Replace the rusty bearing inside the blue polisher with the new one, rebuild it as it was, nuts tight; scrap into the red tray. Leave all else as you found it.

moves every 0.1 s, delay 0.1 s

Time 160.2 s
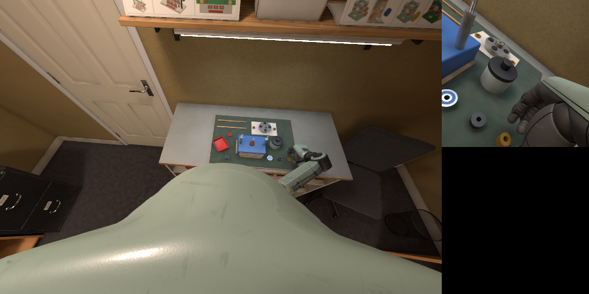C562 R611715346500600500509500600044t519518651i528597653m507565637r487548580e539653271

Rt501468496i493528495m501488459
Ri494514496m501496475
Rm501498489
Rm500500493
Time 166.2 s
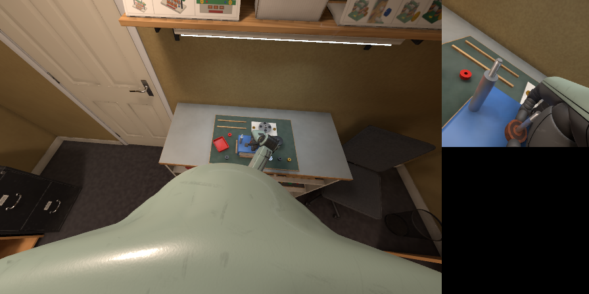C562 R550712370493600501509500600014t522533629i524579630m508553578r487550570e511662266

R500496501t504526487i505474486m500501498
R500494501t503522489i504478488m500501498r500501498
R500493500t503524488i505477487r500501498
R500491500t503527487i505474485r500501499
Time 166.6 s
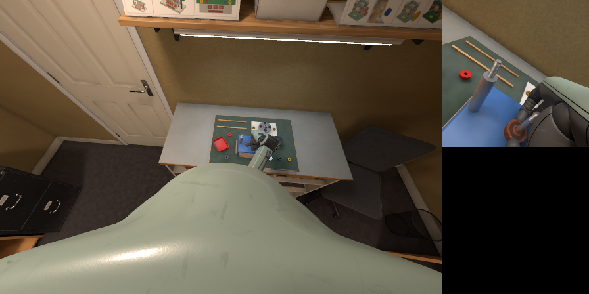C562 R550712369493600500509500600014t522533629i523579631m508554575r487551567e511662266

R500490500t504528486i506473484
R500491501t504528485
R499491500
R499491500
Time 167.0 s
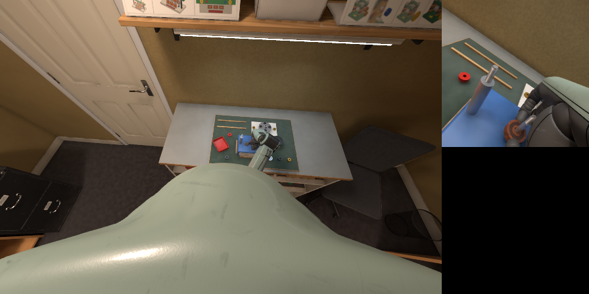C562 R550709369493600501509500600014t523533629i523579631m508554575r487551567e511662266

R499492500
R500492500
R500489500
hold
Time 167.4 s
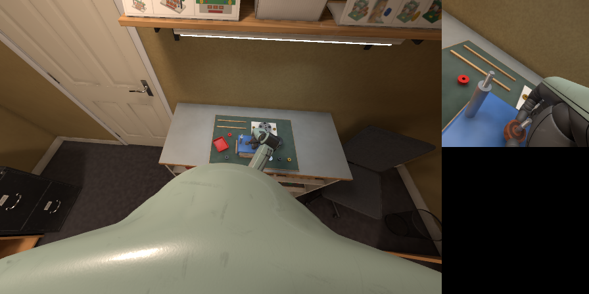C562 R550706370493600501509500600014t523533629i523579631m508554575r487551567e511662267

R499499500
hold
hold
R499493500t502524488i505476486
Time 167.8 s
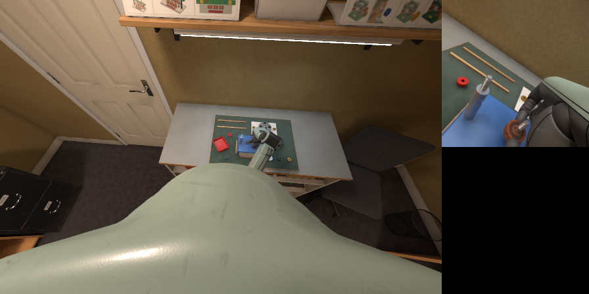C562 R550705370493600501509500600014t523533629i523579631m508554575r487551567e511662267

R499484500t501520491i504480489
R499476500t500516493i503483492
R499472500t501514494i503485493
R499471500t501512494i503487493
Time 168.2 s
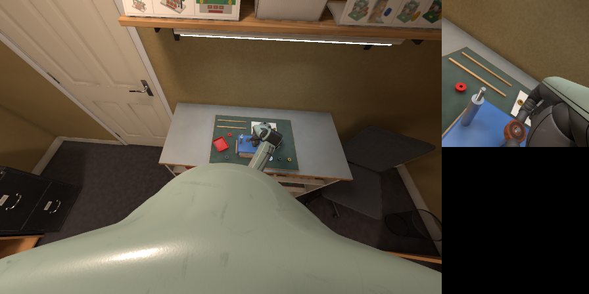C562 R550696370493600501509500600015t523533629i523579631m508554575r487551567e512661268

R499473500t501511495i502488494
R495472500501500499500
R488471501502500499500t500510496i501489495
R475476503502500499500i502489495
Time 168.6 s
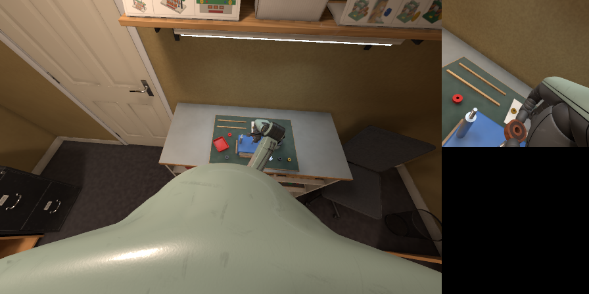C562 R548684370494600503509498600015t523533629i523579631m508554575r487551567e512661270

R462484506503500499500t500509497
R453495507504501499500
R450504507504501499500i502490496
R450509508504500498500t500509497
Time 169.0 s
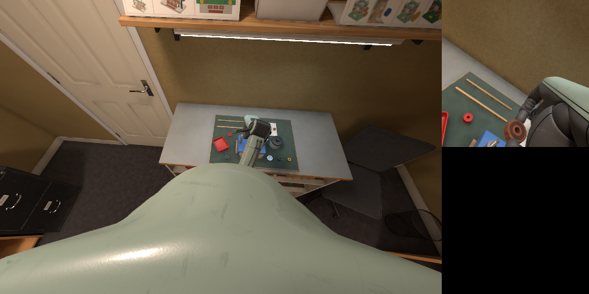C562 R529681373496600508511492599015t523532629i523579630m508554575r487551567e506663265

R452513508505500498500
R455521507505500499500
R458528505504500499500
R466536504504501499500
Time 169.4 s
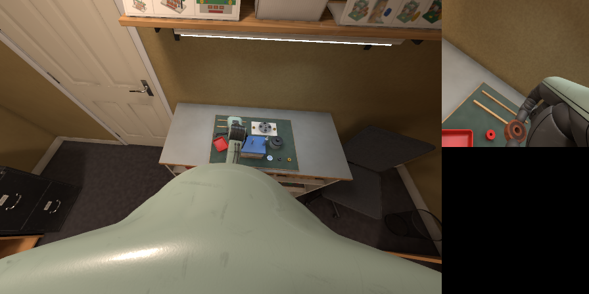C562 R509689377500599514510486598015t522532629i523579630m508554575r487551567e500664258

R475543503505501499500
R484546502505500499500
R491543501504500499500
R496533500503500499500
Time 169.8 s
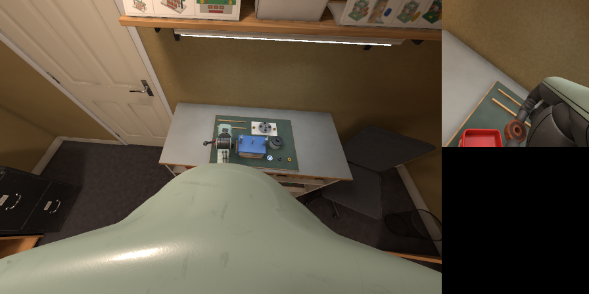C562 R501708378502598520511480597015t522532629i523579630m508554575r487551567e499664251

R499522500
R500511499501501500500
hold
R501500500501500500500
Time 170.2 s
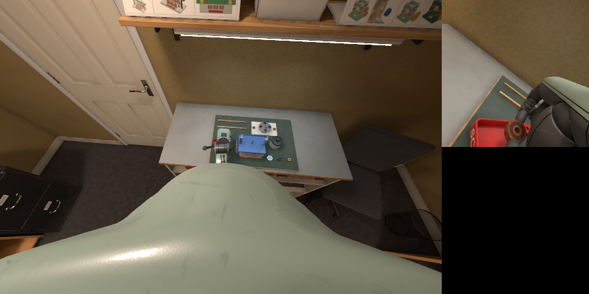C562 R500714378503598522511478597015t522532629i523579630m508554575r487551567e499664250

R501500500
hold
R500501500
R500506501
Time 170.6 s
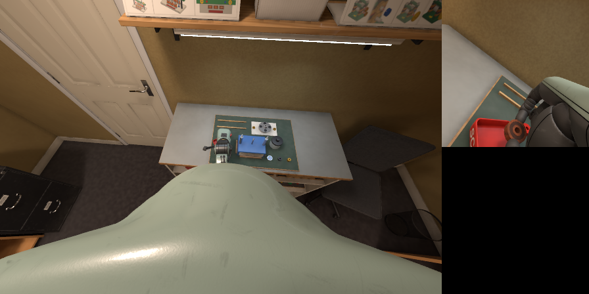C562 R500714378503597523511477597015t522532629i523579630m508554575r487551567e499664249

R500511502
R500514502
R500516501
R500513500
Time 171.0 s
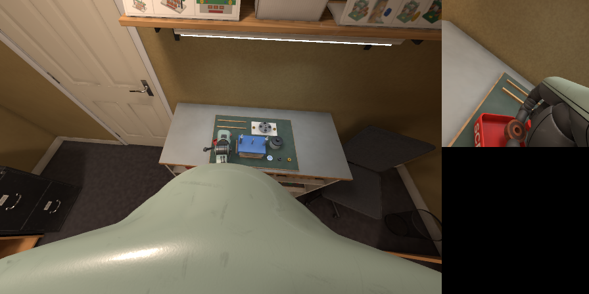C562 R500720379503597522511477597015t522532629i523579630m508554575r487551567e499664250

R500509500t500506498i501493497
R500504500t500502499i500497499
Rt500499500i500501500
hold
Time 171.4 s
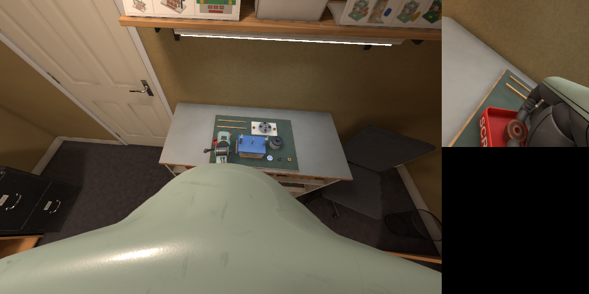C562 R500723379503597523511477597016t523532629i523581631m508554575r487551567e499664251

Rt500499500
Rt500499500i500500499
Rt500497500i500502500
Rt500496499i500503499
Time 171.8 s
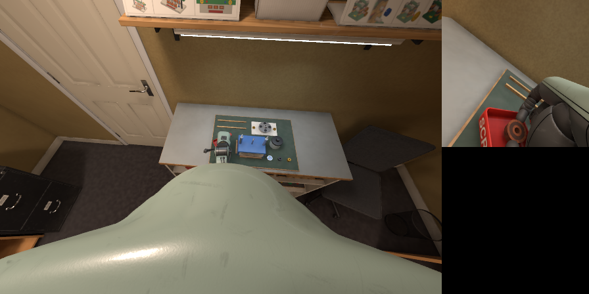C562 R500723379503597523511477597019t522530629i523582630m508554575r487551567e499664251

Rt500498500i500502500
hold
Rm500500501r500499501
Rt500501500m500499507r500498506
Ri499500500m500500508
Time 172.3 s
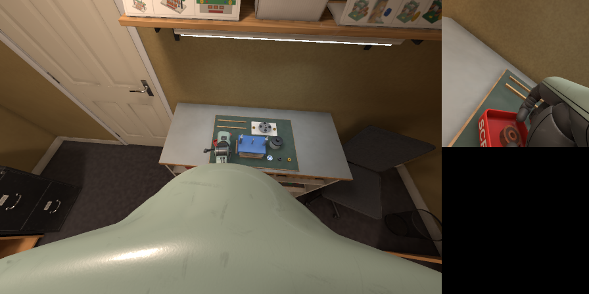C562 R500723379503597523511477597022t522527629i523584630m508554576r487551568e499664251

Rm500500507r500499507
Rm499500507r500499507
R500499500t500499499i500502500m499499506
R500491500t500498500i500503500
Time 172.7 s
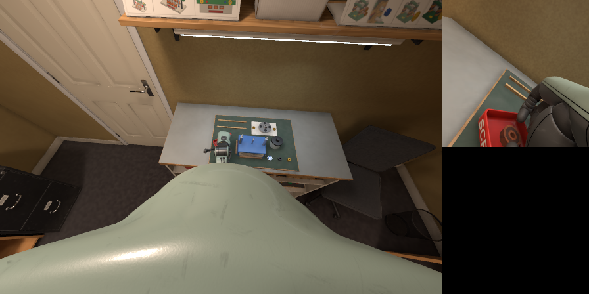C562 R500723379503597523511477597021t522528629i523584630m508553586r487549577e499664251

R500480500t500498500r500500501
R502465499499500500500r500500501
R505454498497500501500m500500501
R511450497497501501500
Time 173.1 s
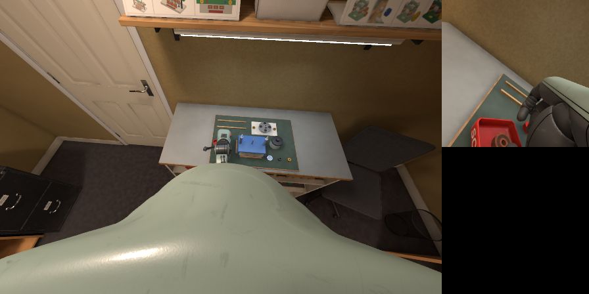C562 R501711378503598522511478597024t522526629i523587630m508552589r487548579e499664251

R518450495497501500500
R528455491497501500500
R537462487497501500500
R544472485497501500500
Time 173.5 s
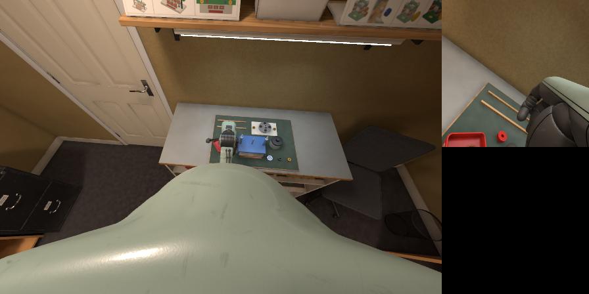C562 R511691375502598518513482598024t522526629i523587630m507552590r487548580e500664253

R548479484497501500500
R550484483497501500500
R551486482497501500500
R552486482497501500500
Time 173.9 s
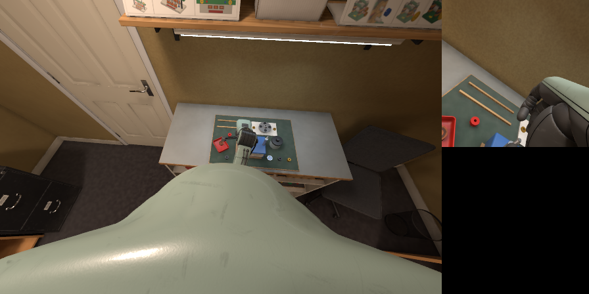C562 R531682368502599514514486598024t522526629i523587630m507552590r487548580e503664256

R552486482497501500500
R551486483497501500500
R551488483497501500500
R548492483497501500500
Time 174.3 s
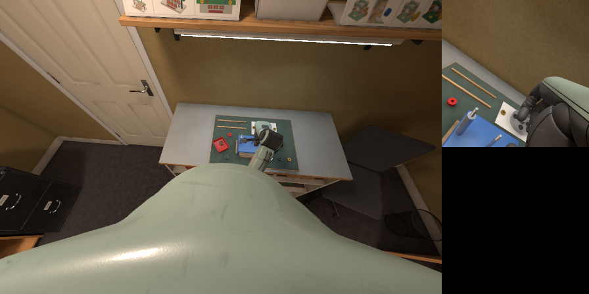C562 R554676360501599511515489598024t522526629i523587630m507552590r487548580e511663262

R545499484497501500500
R539514486497501500500
R533529489497501500500
R525542491497501499500
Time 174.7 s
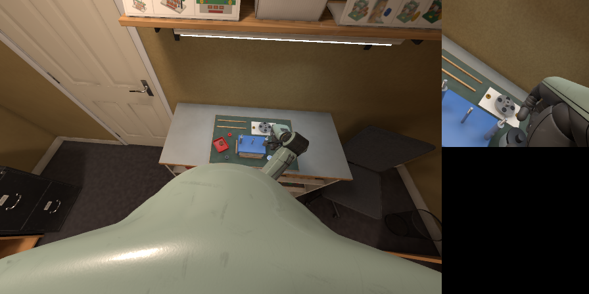C562 R572679353500600507516493598024t522526629i523587630m507552590r487548580e517661264

R517549494497501499500
R511553496
R507554498498501499500
R504553498498501500500
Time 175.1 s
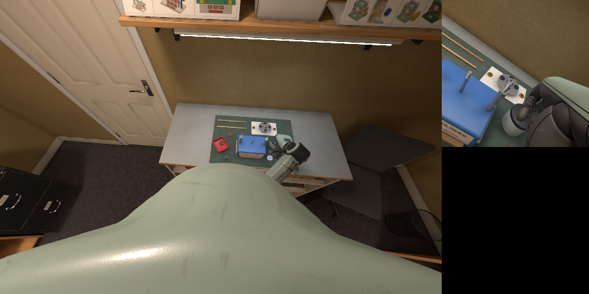C562 R580701350500600503517497598024t522526629i523587630m507552590r487548580e516662262

R502548499498501500500
R501537500
R500524501499501499500
R499512500
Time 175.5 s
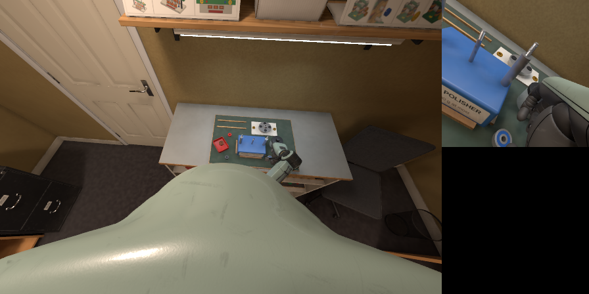C562 R581719349499600500518500598024t522526629i523587630m507552590r487548580e516662262

hold
hold
hold
R499508500
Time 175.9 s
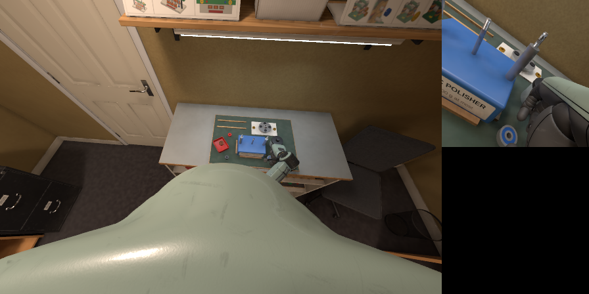C562 R581721349500600500519500598024t522526629i523587630m507552590r487548580e516662262

R498515500
R498515500
R500511500
R500506500
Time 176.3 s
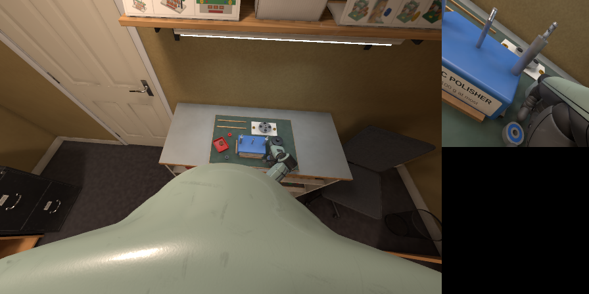C562 R580727349500600500519500598024t522526629i523587630m507552590r487548580e516662262

R500502500
hold
Rt500502500i500499501
Rt500505500i500495501
Rt500509500i501492501
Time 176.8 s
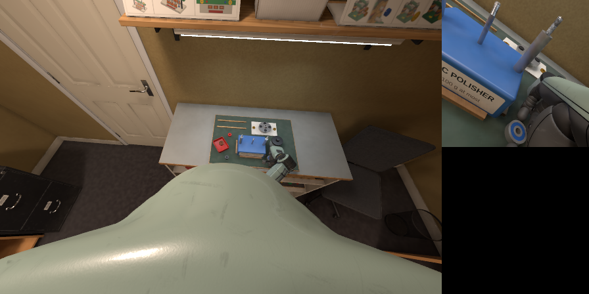C562 R580727350500600500519500598023t522527629i523586630m507552590r487548580e516662262

Rt500511500i501490500
Rt500506500
Rt500498498i500497498m500500499r500500499
Rt501502496i501493496m500499496r500500496
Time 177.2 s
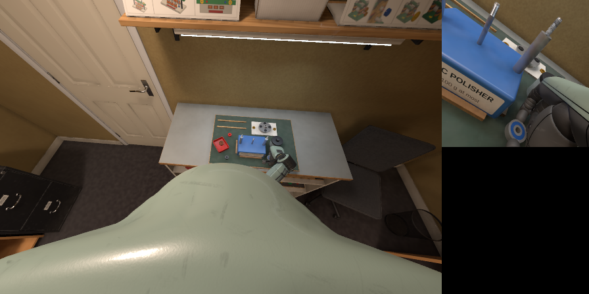C562 R580727350500600500519500598014t522533630i523581631m508552590r487548580e516662262

Rt502507496i502491495
Rt501508497i501492497m501500496r500500496
Rt500509497i501490497m501500496r500500497
Rm500500496r500500497
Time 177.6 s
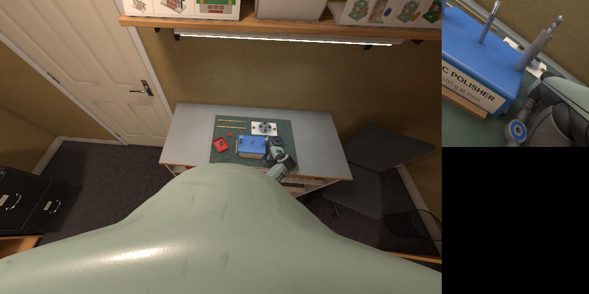C562 R580728349500600500519500598014t523532628i523579629m508552585r487548575e516662262

Rm500500496r500501497
Rt501509497m500500496r500501497
R500499500
R500492500m500500497r500501497
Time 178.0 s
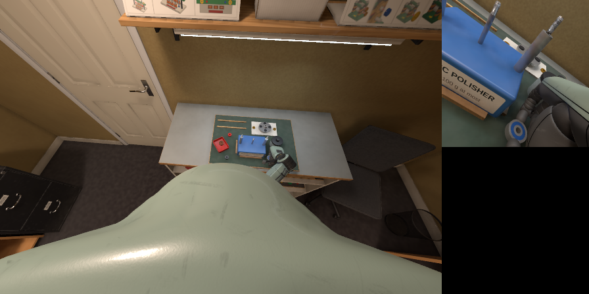C562 R580727349500600500519500598014t522533628i523579630m508552580r487549571e516662262

R500482500
R500468501500499500500m500501498r500501498
R499458501500498500500
R498451502500498500500m500502499r500501499
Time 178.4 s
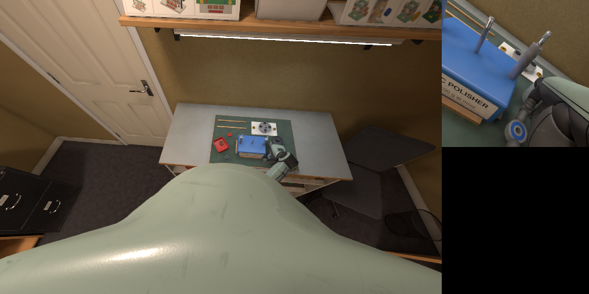C562 R580717350500600500518500598014t522533629i523579630m508552577r487551568e516662262

R496449503500498500500
R494449505500498500500
R491450506500498501500
R487453509499498501500
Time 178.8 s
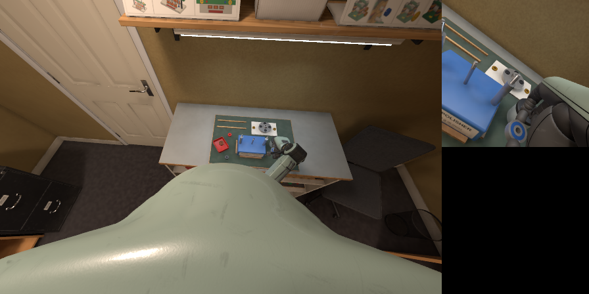C562 R578695351501600500515499599015t522533629i523579630m508554576r487551568e518661264

R483460512499498501500
R478474516
R474489518500499500500
R469503521500498500500
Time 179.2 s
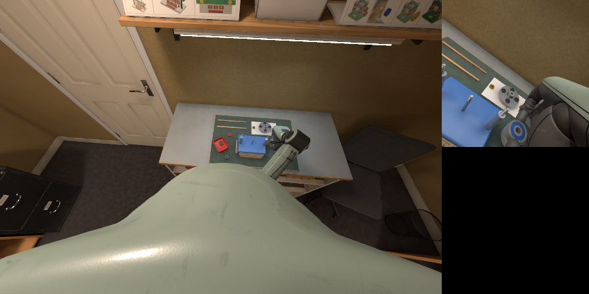C562 R570681357500600500513500599015t522533629i523579630m508554576r487551568e518660269

R466514523500498501500
R466521523500498501500
R469522521501498500500
R478519514
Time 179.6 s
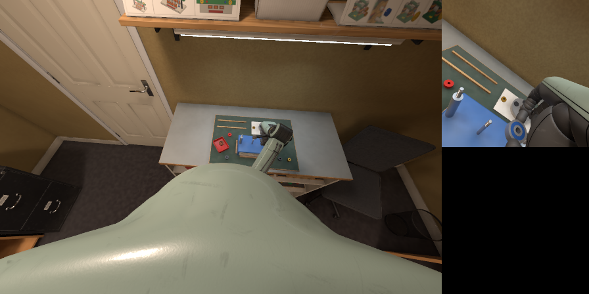C562 R555688366500600499510501599015t522533629i523579630m508554576r487551568e513661269

R488514508
R495507503
hold
hold
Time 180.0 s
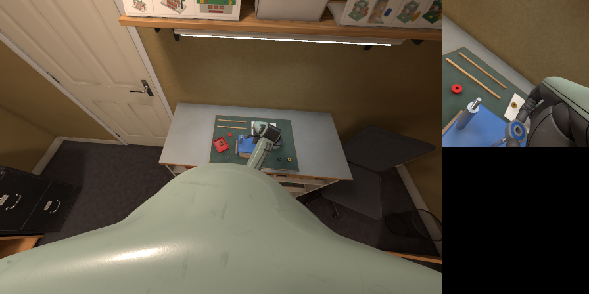C562 R550693370500600500510500600015t522533629i523579630m508554576r487551568e511661268

R500500500
R500501500
R500506499
R501511499500499500500
